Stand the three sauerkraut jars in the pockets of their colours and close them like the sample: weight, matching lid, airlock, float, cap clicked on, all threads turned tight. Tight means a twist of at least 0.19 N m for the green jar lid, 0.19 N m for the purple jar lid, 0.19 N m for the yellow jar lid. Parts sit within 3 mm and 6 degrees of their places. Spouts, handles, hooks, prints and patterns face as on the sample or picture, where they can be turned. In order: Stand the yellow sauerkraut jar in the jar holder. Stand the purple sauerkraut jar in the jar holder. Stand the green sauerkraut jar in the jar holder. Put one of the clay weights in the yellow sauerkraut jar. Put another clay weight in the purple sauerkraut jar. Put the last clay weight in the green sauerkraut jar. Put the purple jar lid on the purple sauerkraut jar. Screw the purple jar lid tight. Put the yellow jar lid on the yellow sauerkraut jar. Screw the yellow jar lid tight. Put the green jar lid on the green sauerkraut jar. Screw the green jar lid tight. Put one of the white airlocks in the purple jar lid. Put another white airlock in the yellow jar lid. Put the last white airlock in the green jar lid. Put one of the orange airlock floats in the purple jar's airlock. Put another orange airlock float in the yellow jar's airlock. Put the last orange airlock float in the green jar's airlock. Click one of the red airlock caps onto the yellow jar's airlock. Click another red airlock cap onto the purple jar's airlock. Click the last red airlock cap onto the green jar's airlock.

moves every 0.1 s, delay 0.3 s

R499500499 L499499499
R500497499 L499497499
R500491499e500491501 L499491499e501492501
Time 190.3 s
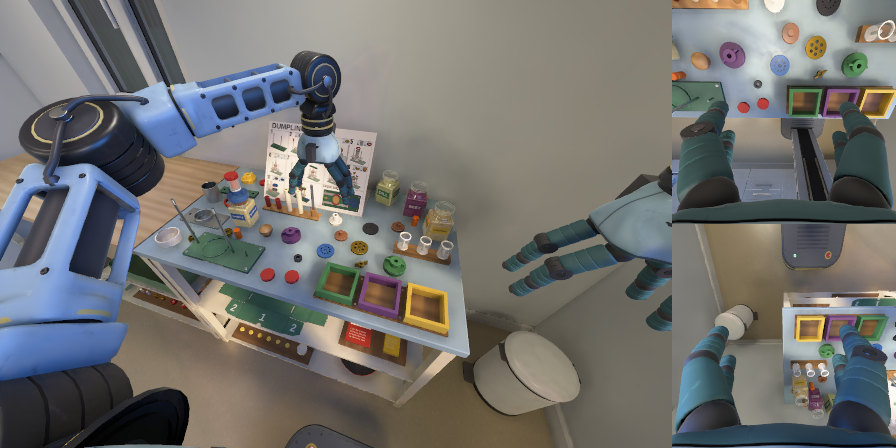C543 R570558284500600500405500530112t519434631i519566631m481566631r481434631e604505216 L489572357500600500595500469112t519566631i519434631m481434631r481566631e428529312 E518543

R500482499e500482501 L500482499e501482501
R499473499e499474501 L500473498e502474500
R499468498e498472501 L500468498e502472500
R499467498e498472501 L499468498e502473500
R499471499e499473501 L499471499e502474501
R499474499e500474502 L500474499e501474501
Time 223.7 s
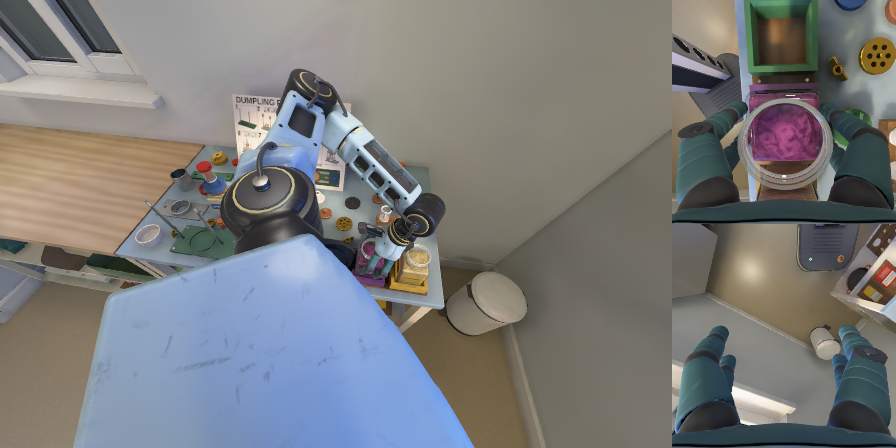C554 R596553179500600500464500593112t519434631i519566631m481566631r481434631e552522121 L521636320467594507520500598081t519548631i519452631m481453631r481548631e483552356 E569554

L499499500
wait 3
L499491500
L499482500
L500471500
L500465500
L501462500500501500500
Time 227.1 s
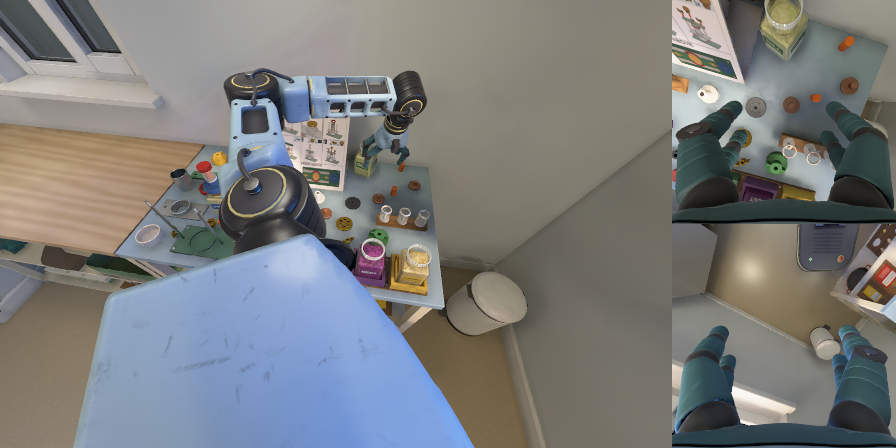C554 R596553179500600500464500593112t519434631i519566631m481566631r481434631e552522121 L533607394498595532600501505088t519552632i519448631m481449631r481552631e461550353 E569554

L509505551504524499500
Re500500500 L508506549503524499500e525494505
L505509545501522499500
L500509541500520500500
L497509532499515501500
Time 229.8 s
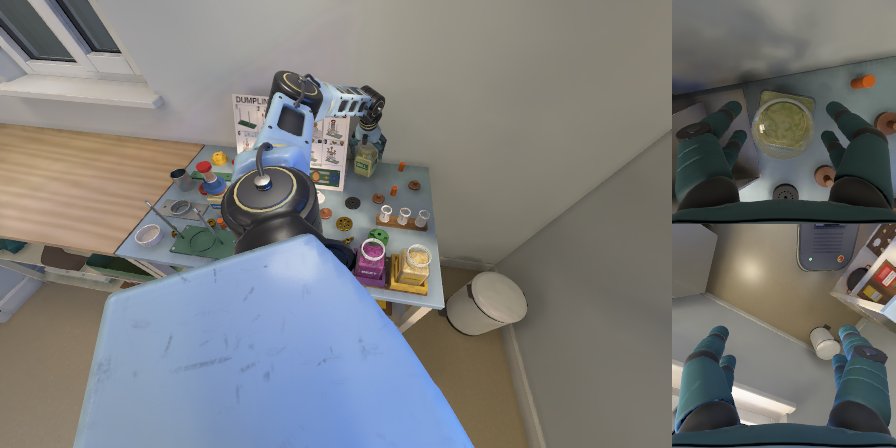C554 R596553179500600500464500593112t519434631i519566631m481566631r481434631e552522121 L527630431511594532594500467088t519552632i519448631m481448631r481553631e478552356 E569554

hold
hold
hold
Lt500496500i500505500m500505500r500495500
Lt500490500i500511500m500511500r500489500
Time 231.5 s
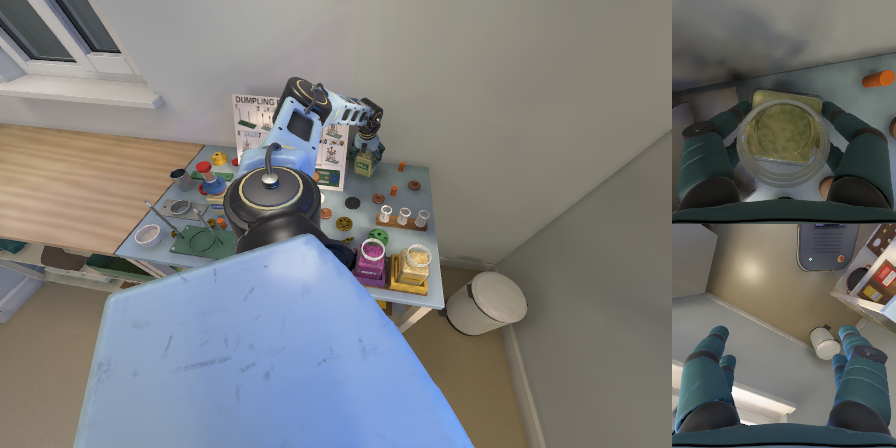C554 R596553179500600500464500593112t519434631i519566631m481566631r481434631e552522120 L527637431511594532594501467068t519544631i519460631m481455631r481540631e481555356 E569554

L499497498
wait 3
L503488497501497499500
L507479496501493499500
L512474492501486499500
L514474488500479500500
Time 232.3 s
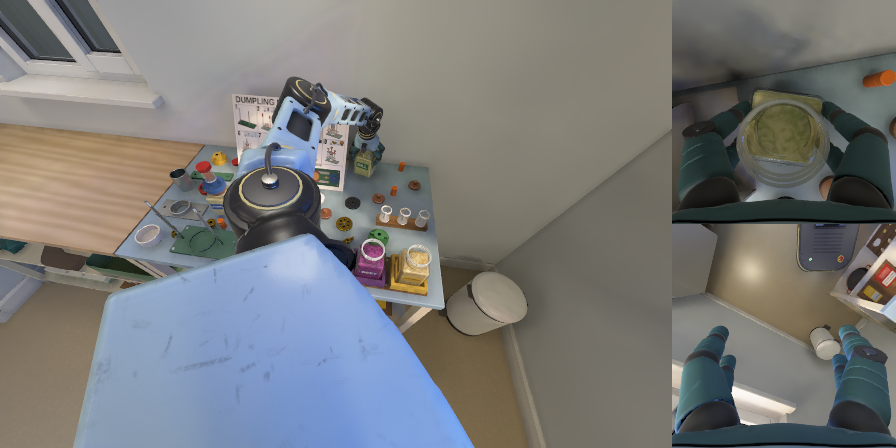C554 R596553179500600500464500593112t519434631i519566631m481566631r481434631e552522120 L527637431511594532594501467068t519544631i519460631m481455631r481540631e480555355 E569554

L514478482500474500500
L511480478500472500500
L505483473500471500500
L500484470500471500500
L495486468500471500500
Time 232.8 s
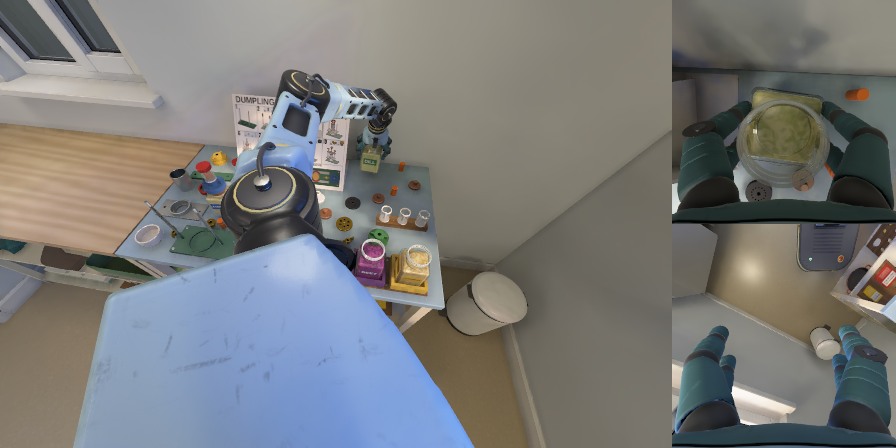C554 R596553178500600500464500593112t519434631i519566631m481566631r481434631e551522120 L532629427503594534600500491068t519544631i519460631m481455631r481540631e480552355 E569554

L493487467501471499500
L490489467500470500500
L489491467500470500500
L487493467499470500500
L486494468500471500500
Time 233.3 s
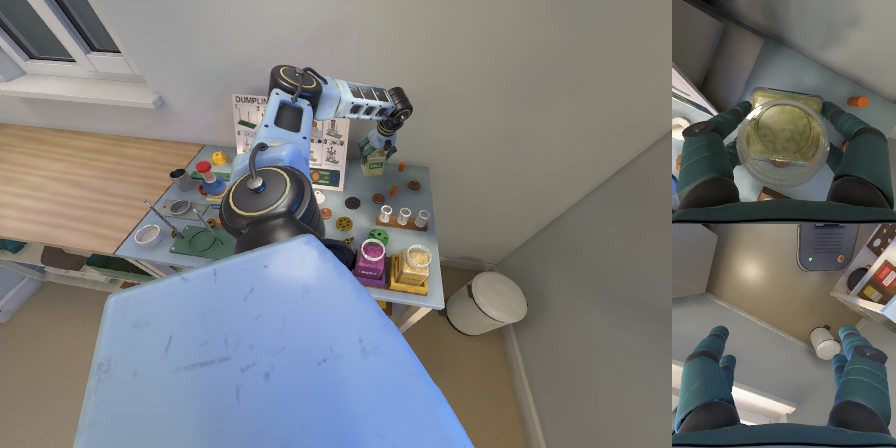C554 R596553178500600500464500593112t519434631i519566631m481566631r481434631e552522120 L531624414488594533593499537068t519544631i519460631m481455631r481540631e476549355 E569554

L485495469500471500500
L485496469500471500500
L485497469499470500500
L484498469499470500500
L483499469499470500500
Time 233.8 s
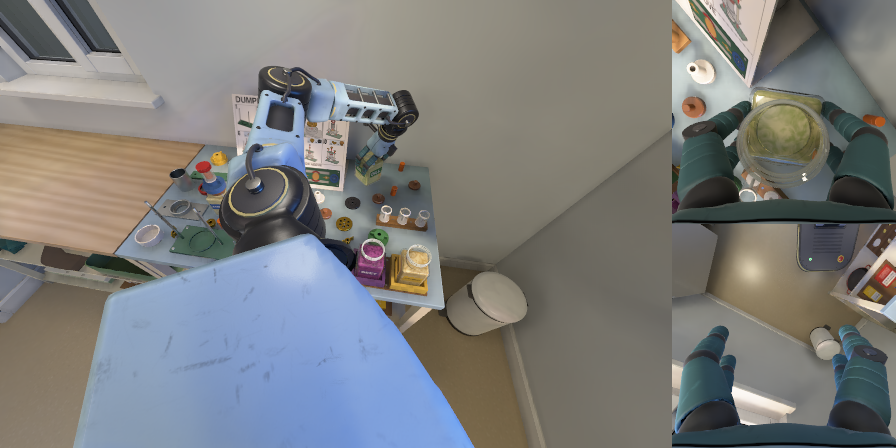C554 R596553179500600500464500593112t519434631i519566631m481566631r481434631e551522120 L526622403477594526573499569068t519544631i519460631m481455631r481540631e473550355 E569554

L482500469499471500500
L482501468499471500500
L482501467499471500500
L481501467499470500500
L481501466500470500500
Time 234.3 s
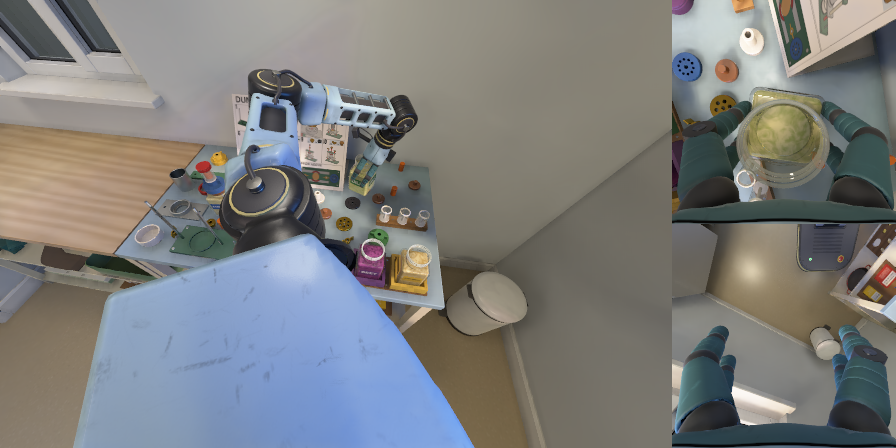C554 R596553179500600500464500593112t519434631i519566631m481566631r481434631e552522120 L519623389468594512534499594068t519544631i519460631m481455631r481540631e467551354 E569554

L481501466500470500500
L481500466499471500500
L482499466499471500500
L482498466499471500500e478506491
L483497467499470500500e478508490
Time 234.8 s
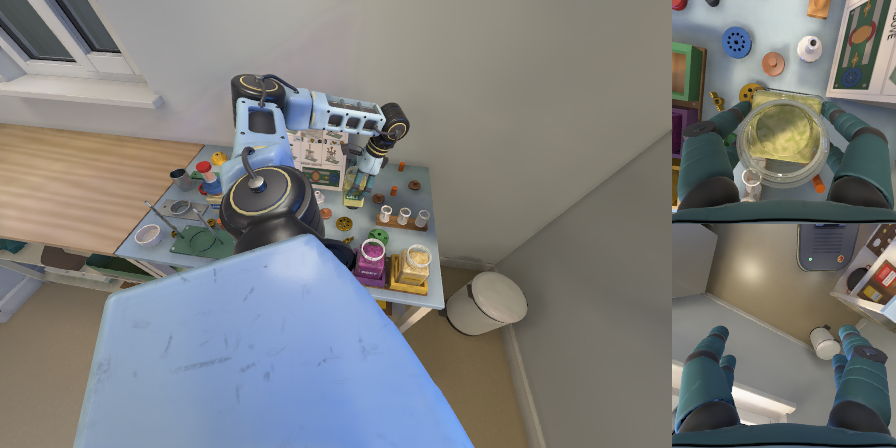C554 R596553179500600500464500593112t519434631i519566631m481566631r481434631e552522120 L512624377466594500496498600068t519544631i519460631m481455631r481540631e462551353 E569554

L484495468499470500500
L485494469499470500500
L485493469499471500500
L486491470499471500500
L486490471499471499500e475508483
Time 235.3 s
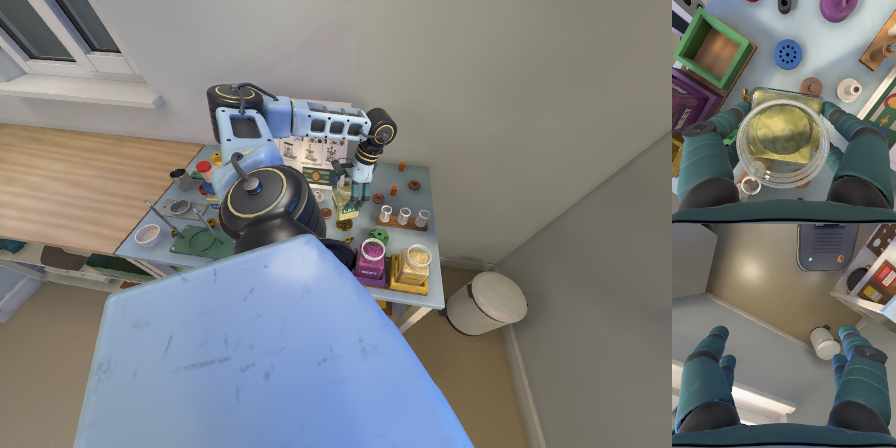C554 R596553179500600500464500593112t519434631i519566631m481566631r481434631e552522120 L505624363470594485451499587068t519544631i519460631m481455631r481540631e450554348 E569554

L487489472499470499500e475510481
L488490472499470500500e475510480
L488491471499470500500e475509478
L489493471500471500500e474507476
L489496471500472500500e476507475
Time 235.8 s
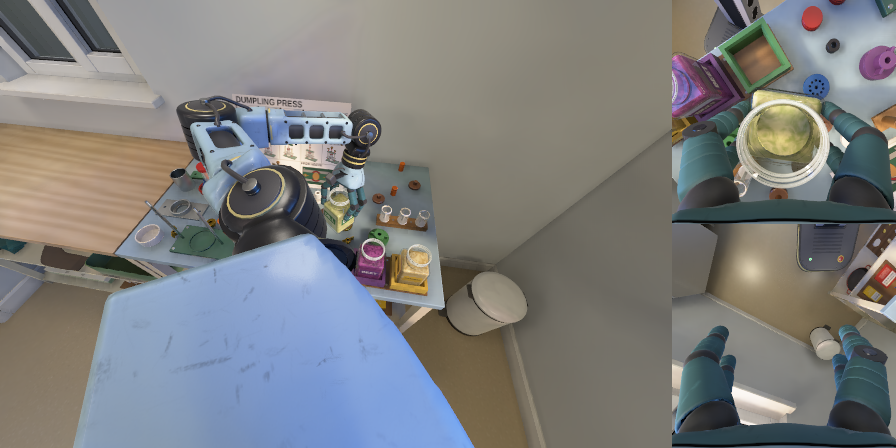C554 R596553179500600500464500593112t519434631i519566631m481566631r481434631e552522121 L500621352479594474422500563068t519544631i519460631m481455631r481540631e441557343 E569554

L490499472500475500500e477506475
L492504474499479500500e481505478
L494508478499484500500e485504482
L497507485
hold
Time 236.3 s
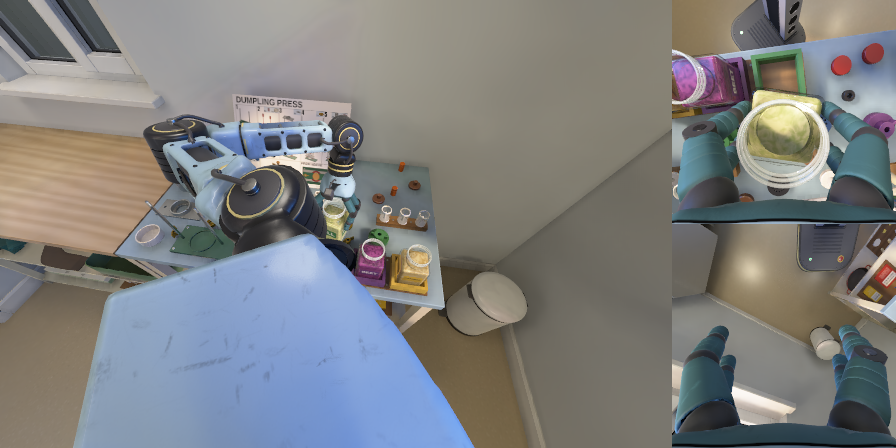C554 R596553179500600500464500593112t519434631i519566631m481566631r481434631e552522121 L496620341490594468404500527068t519544631i519460631m481455631r481540631e431560333 E569554

L499499497500499500500
hold
hold
hold
hold
L500498500
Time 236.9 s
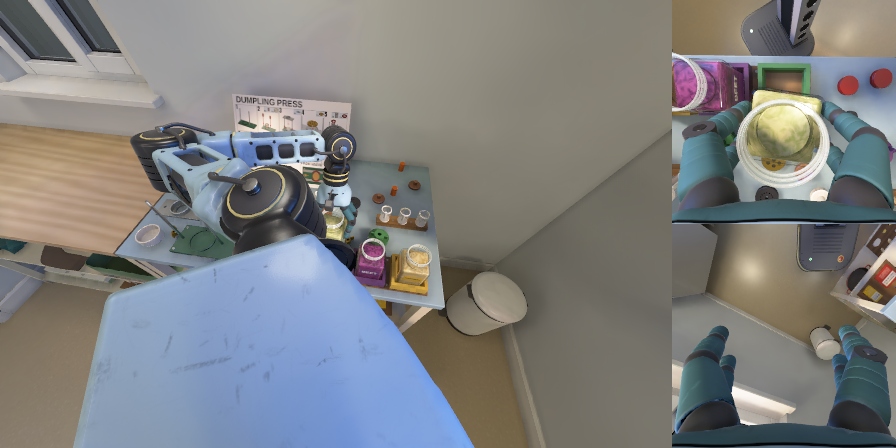C554 R596553179500600500464500593112t519434631i519566631m481566631r481434631e552522121 L495623336494594467401500516068t519544631i519460631m481455631r481540631e427561328 E569554

L500498499
L499499495500498499500
L497499489500497499500
L496500481500494499500
L495501476500493500500
L495504474500493500500
L495507476500493500500
L496510484e496493494
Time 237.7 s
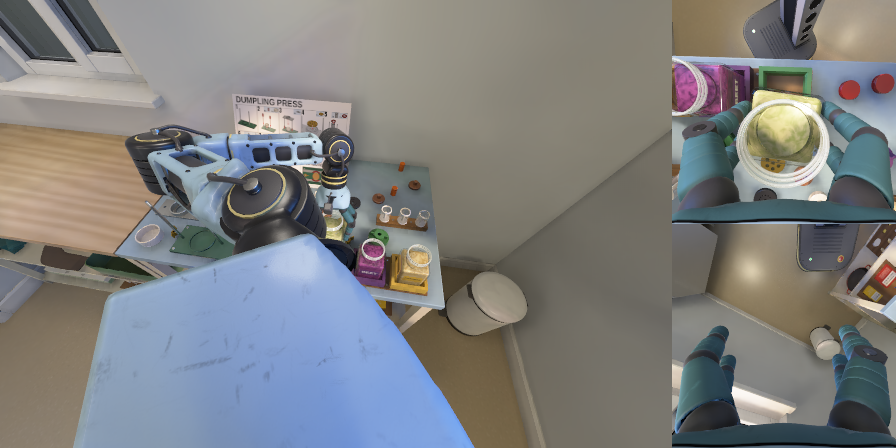C554 R596553179500600500464500593112t519434631i519566631m481566631r481434631e552522121 L495623333496594466401500513068t519544631i519460631m481455631r481540631e426561326 E569554

L498512491e499490501
L499514497e502491506
L499514500e503497505
L500514500
L499513500
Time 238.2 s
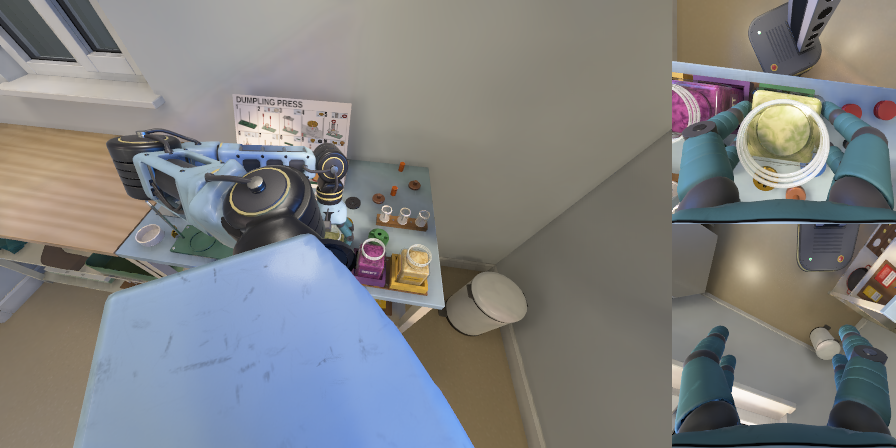C554 R596553179500600500464500593112t519434631i519566631m481566631r481434631e552522121 L493628325499594466400500505068t519544631i519460631m481455631r481540631e423558323 E569554

L499513499
L500511499
L500507499
hold
hold
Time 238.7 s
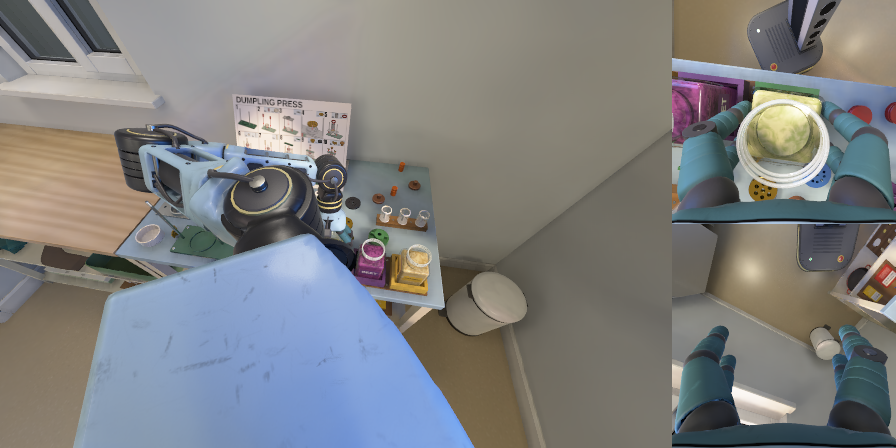C554 R596553179500600500464500593112t519434631i519566631m481566631r481434631e552522121 L493634325499594466400500505068t519544631i519460631m481455631r481540631e424558325 E569554

hold
hold
L500498500500500500500
hold
hold
hold
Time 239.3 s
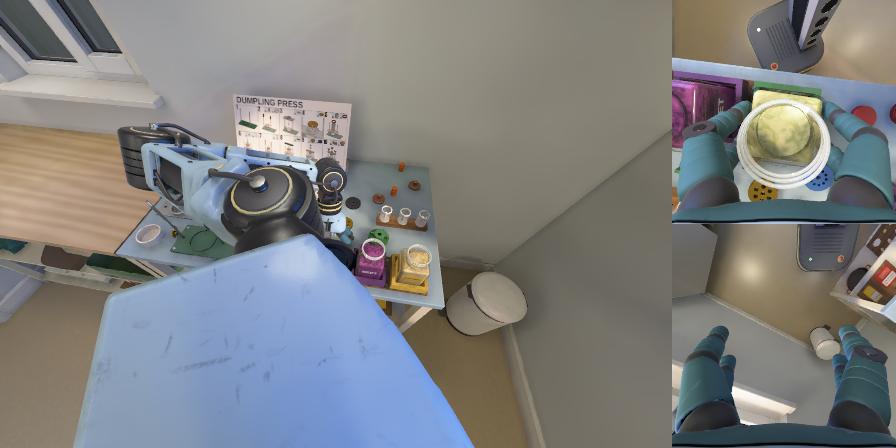C554 R596554179500600500464500593112t519434631i519566631m481566631r481434631e552522121 L494636325499594466400501505068t519545631i519460631m481456631r481540631e425558325 E569554

hold
Lt499471497i501539489m501543490r501461490
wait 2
L500500499t500480499i501528495m501531496r501472495
L500502499t500494500i500508500m500509500r500492500
L500503499t500501500i500499500m500499500r500501500
L500503499500500501500t500503500i500497500m500497500r500503500
Lt500504500i500494500m500495500r500506500
Lt500505500i500491500m500494500r500508500
L499500500t500502500m500497500
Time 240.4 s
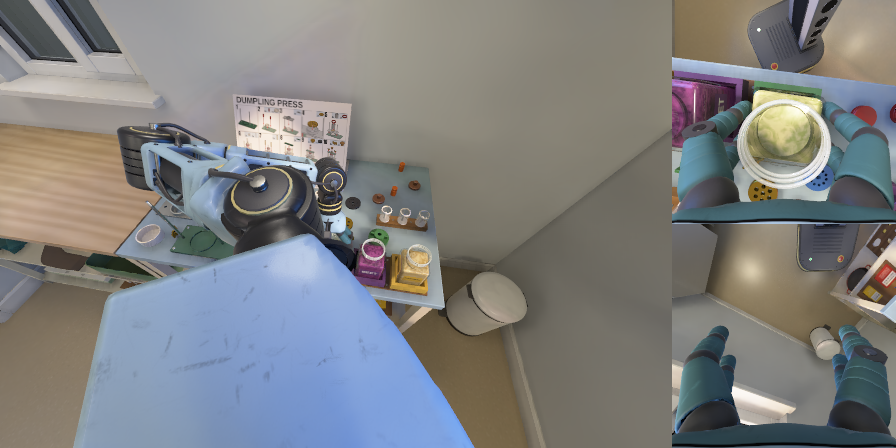C554 R596554179500600500464500593112t519434631i519566631m481566631r481434631e552522121 L494636325499594466400501505072t519547631i519459631m481454631r481542631e425558326 E569554

Li500496500m500500499r500503500
Lt500499500m500501500
Lt500499500
hold
hold
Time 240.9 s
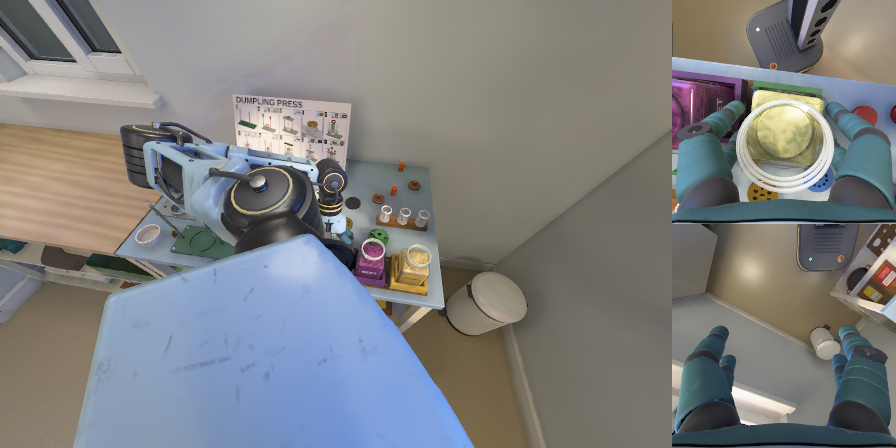C554 R596554179500600500464500593112t519434631i519566631m481566631r481434631e552522121 L493636325498594466400500505084t519551631i519450632m481450631r481550632e425558326 E569554

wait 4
L500500500
hold
hold
L499492500
L499482500
L499471500e493499490
L500465500t500499500m500501500e493499490
L500461500500501500500t500495500i500506500m500507500r500494500e493501490
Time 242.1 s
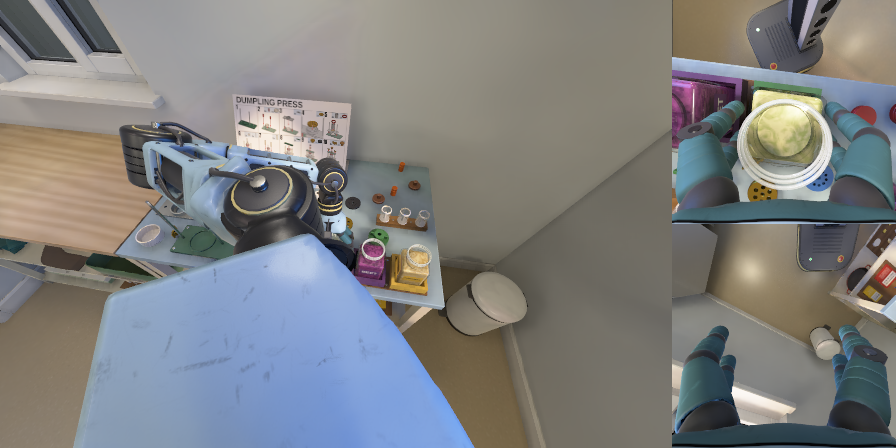C554 R596554179500600500464500593112t519434631i519566631m481566631r481434631e552522121 L493635325498594466400500505084t519550631i519450632m481450631r481550632e425558326 E569554

L501460501500503500500t500497500i500503500m500503500r500497500e497501495
L504466507500507500500t500491500i500512500m500513500r500488500
L509474514500511500500t500497500i500503499m500502500r500497499
L513484521500514500500t500491500i500511500m500512500r500489500
L515492525500516500500t500499500i500500499m500501500r500500499
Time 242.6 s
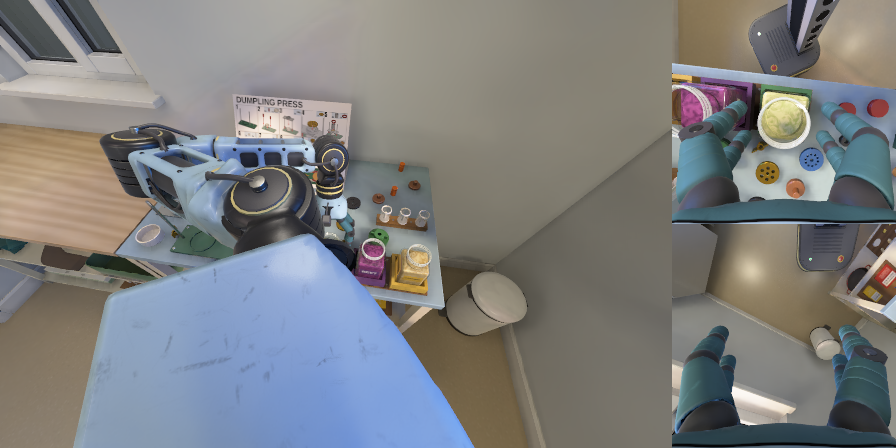C554 R596553179500600500464500593112t519434631i519566631m481566631r481434631e552522121 L494619326498594467400500508074t519545631i519455632m481456631r481545632e423558323 E569554

L517498528500516500500m500499500r500501500
L517503529500516500500t500499500i500501500m500501500r500499500
L518506530501516500500i500501500m500500499r500499500
L519508531501516500500t500495500i500504500m500503500r500496500e529498527
L519510532501516499500t500493500i500511499m500511499r500489499
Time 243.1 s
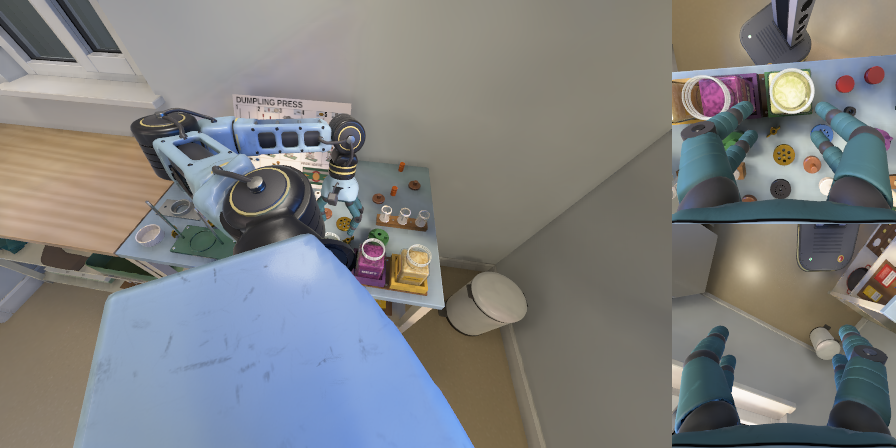C554 R596553179500600500464500593112t519434631i519566631m481566631r481434631e552522121 L499615335491594468404500527065t519541631i519460631m481461631r481540631e429557332 E569554

L519510532501516499500t500496500i500505500m500505500r500496500
L519512532502516499500t500494499i500509499m500509499r500491499
L519512532502516499500t500486497i500519496m500519496r500481496
L519512532502516499500t500495499i500507499m500507499r500493499
L519512532501516499500t500489498i500516496m500517496r500483496
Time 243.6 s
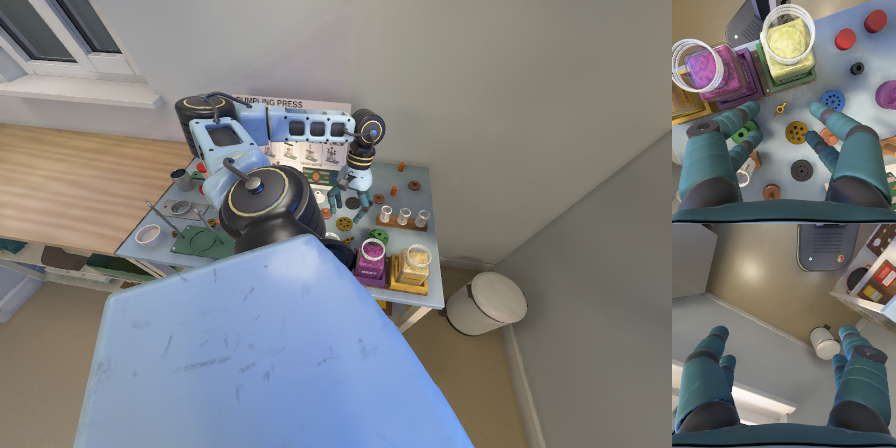C554 R596554179500600500464500593112t519434631i519566631m481566631r481434631e552522121 L507619348484594470412501548050t519534631i519467631m481468631r481533631e441555343 E569554

L518513532501516500500t500503502i500493502m500493502r500506502
L518514531501516500500t500503502i500495502m500495502r500505502
L517516530502516499500t500503502i500493503m500492503
L516517528502516499500m500498501r500502501
L515519526502516499500t500493499i500509498m500510498r500490498
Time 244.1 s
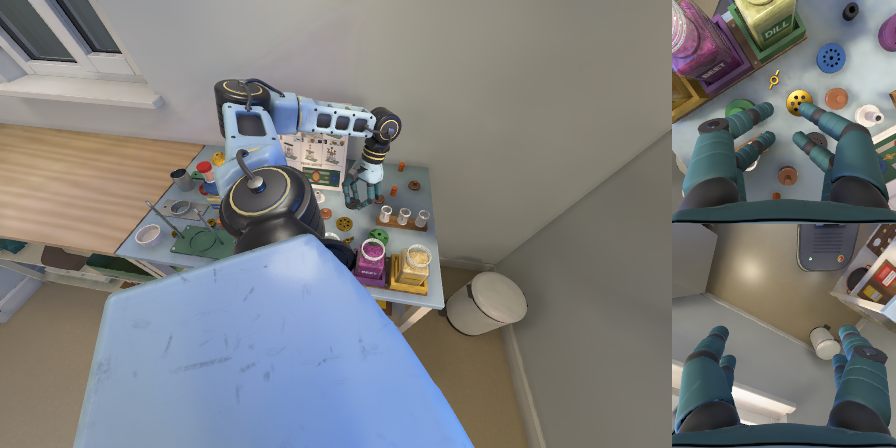C554 R596554179500600500464500593112t519434631i519566631m481566631r481434631e552522121 L515625362478595475426501567029t519524630i519479629m481480629r481520629e455552351 E569554

L514521524501515499500t500496500i500504500m500503500r500497500
L510522518501513499500t500492498i500511497m500511497r500489497
L506521511501510499500t500500501i500499501m500499501r500501501
L502514505501507499500m500497501r500503501
Lt500502501
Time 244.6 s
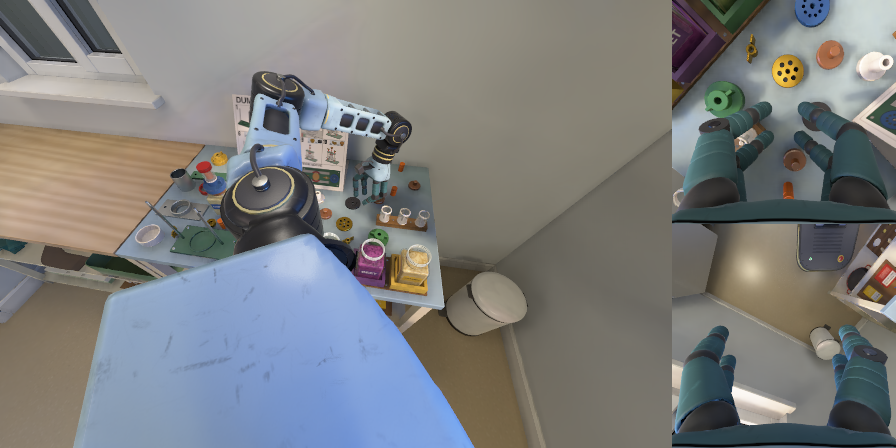C554 R596554179500600500464500593112t519434631i519566631m481566631r481434631e552522121 L522632374474595482443500582026t519522631i519480630m481481630r481520630e469552355 E569554

L499502500
hold
Li500499500
hold
hold
L505502505
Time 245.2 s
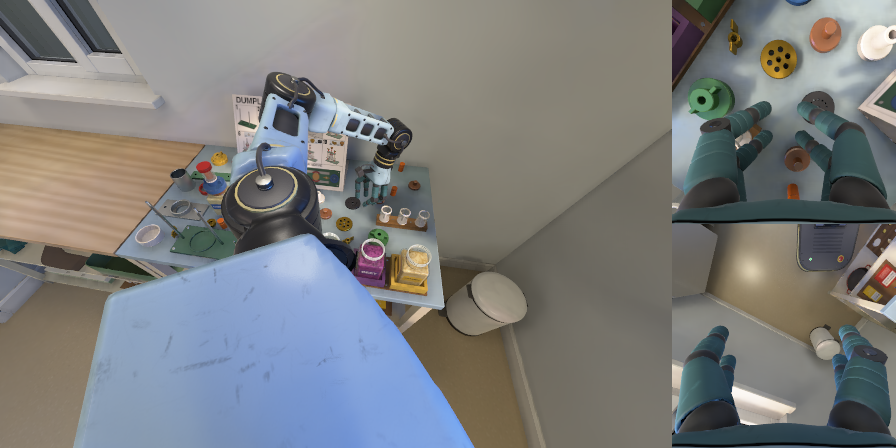C554 R596554179500600500464500593112t519434631i519566631m481566631r481434631e552522121 L523637376474595484450500586026t519521631i519479631m481479631r481521631e474552356 E569554

L510505512
L517510521
L522513526
L523516527e548509497
L521517525501499500500
L516518519
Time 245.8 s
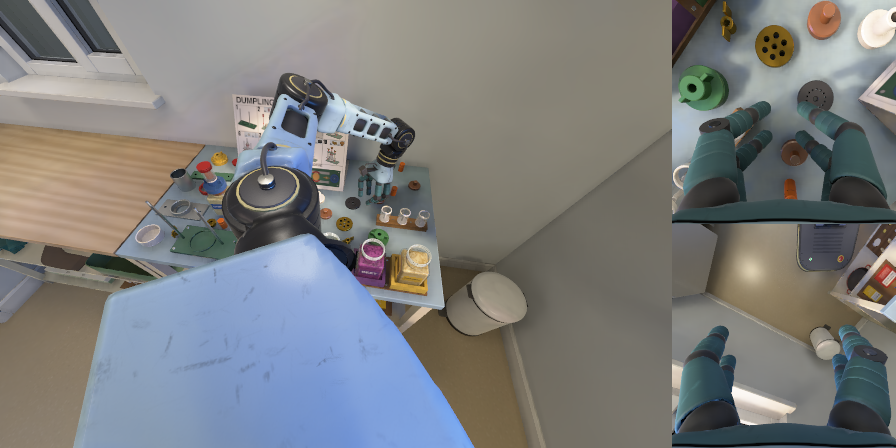C554 R596554179500600500464500593112t519434631i519566631m481566631r481434631e552522121 L527640382474595484449500586027t519521631i519479631m481479631r481521631e483554356 E569554

L510517512501500500500
L505513506
hold
hold
hold
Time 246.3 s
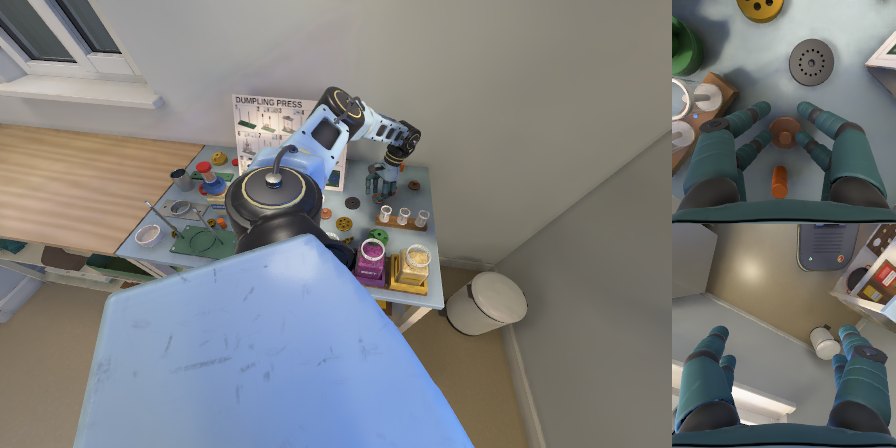C554 R596553179500600500464500593112t519434631i519566631m481566631r481434631e551522120 L534647390473595484449500586027t519521631i519478631m481479631r481521631e498559353 E569554

hold
Lt500495500i500505500m500505500r500496500
hold
Lt500494500i500505500m500505500r500496500
Lt500496500i500505500m500505500r500496500
Lr500496500
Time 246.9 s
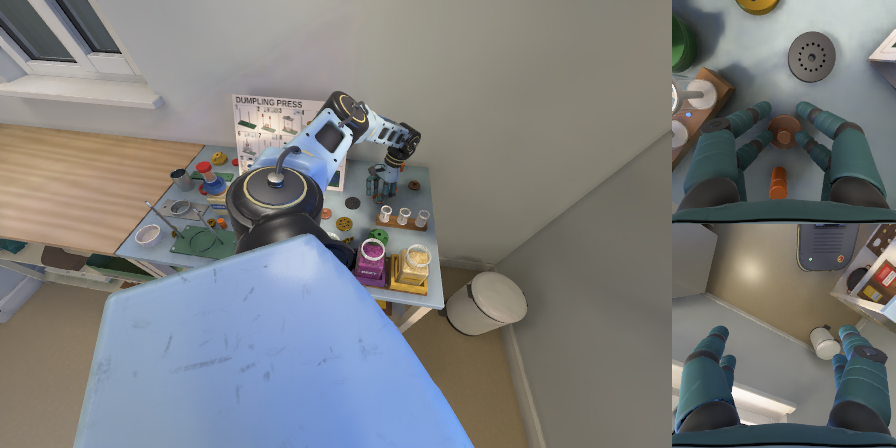C554 R596553179500600500464500593112t519434631i519566631m481566631r481434631e551522121 L534648390473595484449500586022t519519631i519480631m481481631r481520631e498560353 E569554

Lt500498499i500502499m500502499r500498499
Lt500494498i500507497m500508497r500493498
Lt500499500i500501500m500501500r500497500
Lt500501501
Lm500501501r500497501
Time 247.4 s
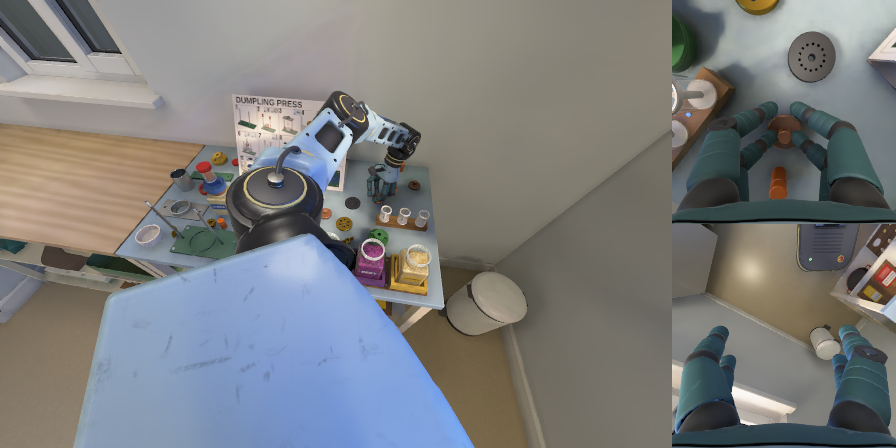C554 R596553179500600500464500593112t519434631i519566631m481566631r481434631e551522120 L534648390473595484449500586009t519512630i519487630m481486631r481515630e498560353 E569554

Lm500502500
Lt500501500r500497500
L499498499m500503499r500497499
L499492499r500496499
L499482499
L500469496m500504499
L501458491
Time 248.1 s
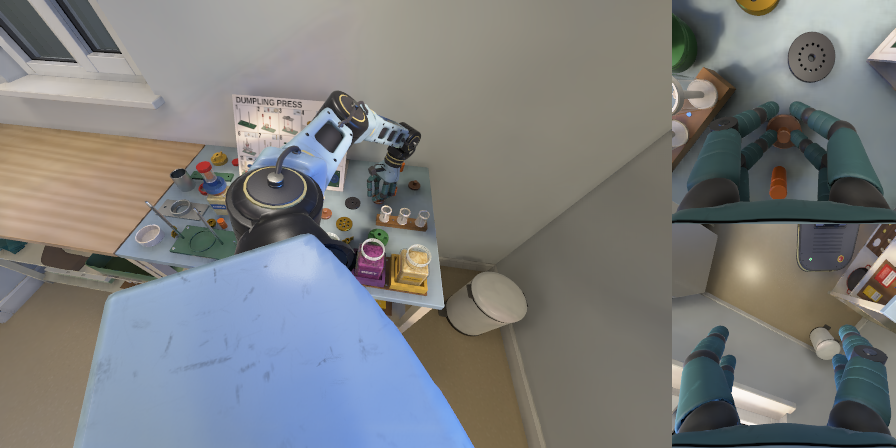C554 R596554179500600500464500593112t519434631i519566631m481566631r481434631e551522121 L534648390473595484449500586010t519513631i519487631m481485632r481514632e498560353 E569554

L503451481m500504498r500496498
L505448471
L508451460m500505498
L510455452
L512462446r500495498
